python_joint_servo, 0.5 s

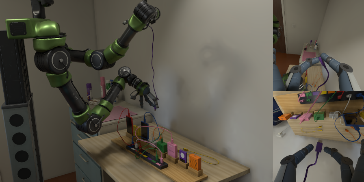R joints -34 20 112 -63 -103 -100, 585 -53 297, 51 -8 -86, -30 92 -26, 67, tips 0 -22 146, 12 103 128, -12 21 147. L joints -51 79 56 80 103 -29, 544 -53 755, -8 97 -22, 97 12 19, 50, tips 0 14 145, 12 -103 128, -12 -3 143. Torso joints 628. Base. Camera 147 -1555 748, 22 95 -23, 97 -23 -5
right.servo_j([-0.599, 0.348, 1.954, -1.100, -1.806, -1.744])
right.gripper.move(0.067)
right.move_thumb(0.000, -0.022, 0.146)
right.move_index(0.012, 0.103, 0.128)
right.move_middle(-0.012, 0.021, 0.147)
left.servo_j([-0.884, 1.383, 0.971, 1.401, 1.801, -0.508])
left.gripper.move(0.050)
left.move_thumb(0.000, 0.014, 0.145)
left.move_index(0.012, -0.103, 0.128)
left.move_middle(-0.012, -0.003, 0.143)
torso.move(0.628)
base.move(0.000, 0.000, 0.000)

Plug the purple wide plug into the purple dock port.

right.gripper.move(0.042)
right.move_thumb(0.000, -0.013, 0.145)
right.move_middle(-0.012, -0.010, 0.133)
left.gripper.move(0.036)
left.move_thumb(0.000, 0.010, 0.145)
left.move_middle(-0.012, 0.003, 0.140)
